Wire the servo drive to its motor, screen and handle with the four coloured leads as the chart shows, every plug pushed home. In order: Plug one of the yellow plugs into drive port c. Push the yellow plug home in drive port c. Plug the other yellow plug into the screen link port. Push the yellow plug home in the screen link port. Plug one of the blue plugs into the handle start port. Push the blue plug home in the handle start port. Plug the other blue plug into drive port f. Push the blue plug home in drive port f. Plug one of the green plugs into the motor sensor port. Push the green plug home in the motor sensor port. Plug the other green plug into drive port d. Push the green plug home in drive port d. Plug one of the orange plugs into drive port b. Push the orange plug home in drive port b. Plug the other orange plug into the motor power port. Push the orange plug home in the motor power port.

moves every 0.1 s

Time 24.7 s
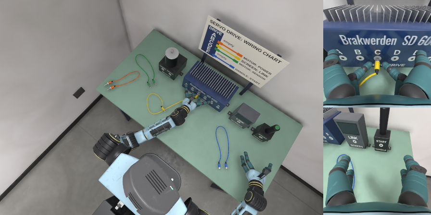C572 R620762260538553576589500455112t519434631i519566631m481566631r481434631e554765166 L553780361559531574578500438112t519586620i519414620m481481632r481519631e452776288

Lm500501500
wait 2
L496500496
L493501493e492501498
L491502491
L491502491
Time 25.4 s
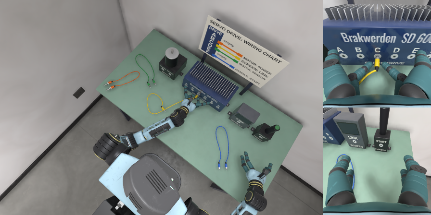C572 R620762260538553576589500455112t519434631i519566631m481566631r481434631e554764166 L552780359559531574578500438112t519586620i519414620m481481631r481518631e450776288

L493501494
hold
hold
L498500500
hold
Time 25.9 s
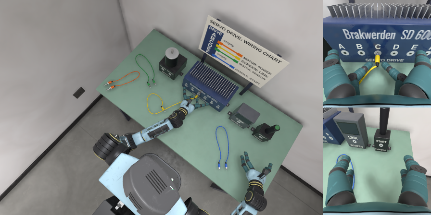C572 R620762260538553576589500455112t519434631i519566631m481566631r481434631e554764166 L551781358559531574578500438112t519586620i519414620m481481631r481518631e449776287

hold
hold
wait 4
Lm500510499r500490500
Lm500512498r500489499
Lm500512498r500489498
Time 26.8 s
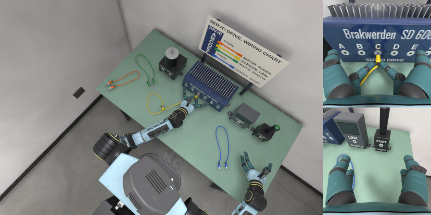C572 R620762260538553576589500455112t519434631i519566631m481566631r481434631e554764166 L550781358559531574578500438112t519586620i519414620m481488631r481513632e449776287

Lm500509498r500487496
Lr500486495
hold
hold
Lm500506498
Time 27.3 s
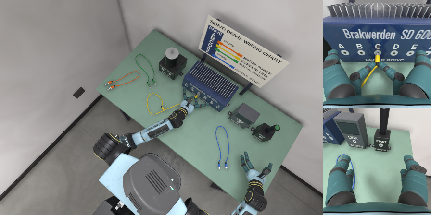C572 R620762260538553576589500455112t519434631i519566631m481566631r481434631e554764166 L551781358559532574578500438112t519586620i519414620m481490631r481511631e449776287

hold
hold
L500499501
L501497502
L502497504m500507497
L503497505m500512495
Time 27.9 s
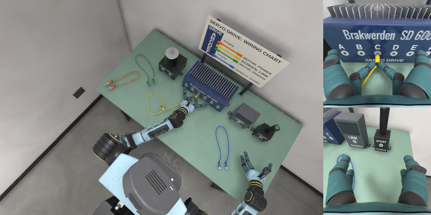C572 R620761260538553576589500455112t519434631i519566631m481566631r481434631e554764166 L551780358559532574578500438112t519586620i519414620m481489631r481510631e449776287

L504499507r500490496
L505500508
L505501510
L505501511m500511496
L505501510
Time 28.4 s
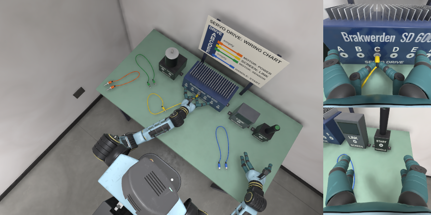C572 R620761260538553576589500455112t519434631i519566631m481566631r481434631e554764166 L552780359559532574578500438112t519586620i519414620m481490630r481510630e451776288

L504500508
L503500507
L502500505
L500500503
L499500502
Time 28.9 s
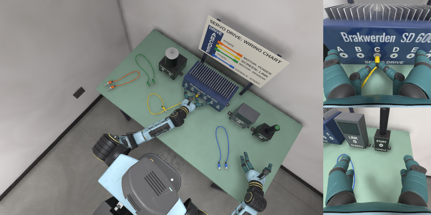C572 R620761260538553576589500455112t519434631i519566631m481566631r481434631e554764166 L552780359559532574578500438112t519586620i519414620m481490630r481510630e451776288

hold
hold
hold
Lm500491500r500508500
Lm500493499r500507499
Lr500507498
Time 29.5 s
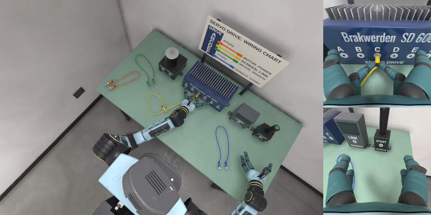C572 R620762260538553576589500455112t519434631i519566631m481566631r481434631e554764166 L552780359559532574578500438112t519586620i519414620m481486630r481514630e451776288

Lm500492499r500507498
Lm500496500r500504500
Lm500498501r500501502
hold
Lm500501501
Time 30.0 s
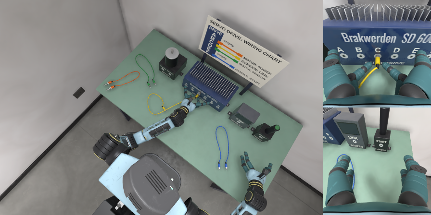C572 R620762260538553576589500455112t519434631i519566631m481566631r481434631e554764166 L552780360559531574578500438112t519586620i519414620m481481631r481519631e451776288

hold
L499499500
hold
hold
hold
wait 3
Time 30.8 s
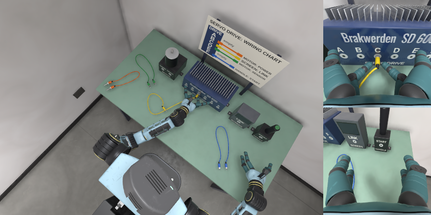C572 R620762260538553576589500455112t519434631i519566631m481566631r481434631e554764166 L552780360559531574578500438112t519586620i519414620m481482631r481519631e451776288

L494487495496502504500
L488475490491504507500e494498516
L477465488490512509500e479496527
L468465489491520508500e462493536
L460468493495528505500
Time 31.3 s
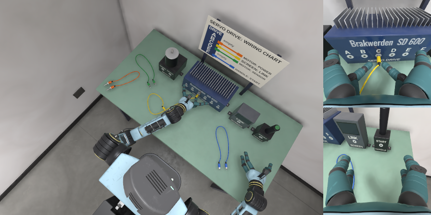C572 R620762260538553576589500455112t519434631i519566631m481566631r481434631e554765166 L547771357563543565572500430112t519586620i519414620m481482631r481518631e445775295

L456472496499533502500
L453475498501536500500
L453477498501537499500
L455480499500537498500
L457484499500537498500
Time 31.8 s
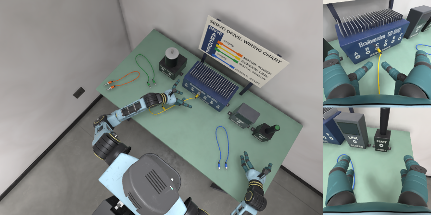C572 R620761260538553576589500455112t519434631i519566631m481566631r481434631e554765166 L529762355585545527530501405112t519586620i519414620m481482631r481518631e415762312

L459489499500536498500
L462494499500535499500
L465500497499535499500
L468506495499536499500
L470513493500537499500
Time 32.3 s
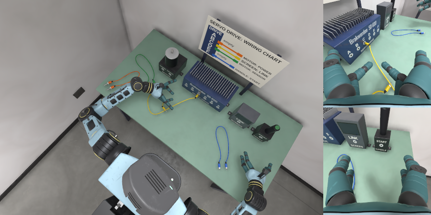C572 R620761260538553576589500455112t519434631i519566631m481566631r481434631e554765166 L514761353588544483481500402112t519586620i519414620m481482631r481518631e404749318

L472518491500537500500
L474523490500537500500
L475527489500536500500
L480537489498531497500
L486545490495525494500
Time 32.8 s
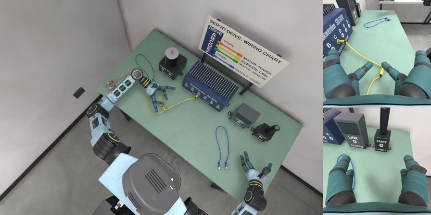C572 R620761260538553576589500455112t519434631i519566631m481566631r481434631e554765166 L503771349570543443436501423112t519586620i519414620m481482631r481518631e414751323

L493548491493516493500
L498544492492508493500
L501530494494503495500
hold
L500505498
